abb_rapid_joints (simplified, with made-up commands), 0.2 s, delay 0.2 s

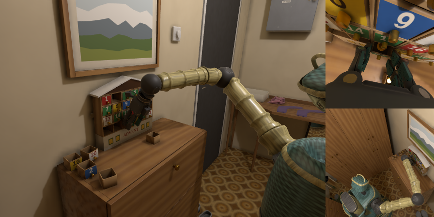R joints 132 37 68 103 -86 -82 79, 781 -139 106, 48 -15 -87, -29 -96 0, 49. Torso joints 386. Camera 368 634 468, 30 -90 -32, -94 -33 3
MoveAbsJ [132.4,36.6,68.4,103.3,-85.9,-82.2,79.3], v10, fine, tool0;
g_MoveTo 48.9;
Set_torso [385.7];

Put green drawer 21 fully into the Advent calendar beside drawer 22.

g_MoveTo 61.1;
